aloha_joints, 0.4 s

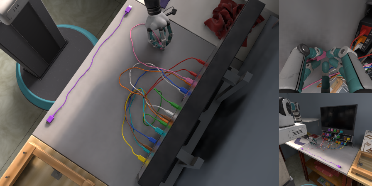R joints -44 81 82 99 -45 12, 571 246 26, 56 -44 -70, 8 -82 57, 21, tips 0 -23 146, 16 -5 144, 10 13 144, -9 13 144, -22 -3 145. Torso joints 875. Base. Camera 748 -245 1274, -11 19 -98, 85 53 1
[-0.764, 1.414, 1.425, 1.735, -0.793, 0.207, 0.13, 0.000, -0.023, 0.146, 0.016, -0.005, 0.144, 0.010, 0.013, 0.144, -0.009, 0.013, 0.144, -0.022, -0.003, 0.145, 0.875, 0.000, 0.000, 0.000]

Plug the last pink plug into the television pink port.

[-0.760, 1.330, 1.527, 1.690, -0.787, 0.248, 0.11, 0.000, -0.020, 0.144, 0.015, -0.005, 0.144, 0.009, 0.012, 0.144, -0.009, 0.013, 0.143, -0.018, -0.006, 0.144, 0.875, 0.000, 0.000, 0.000]
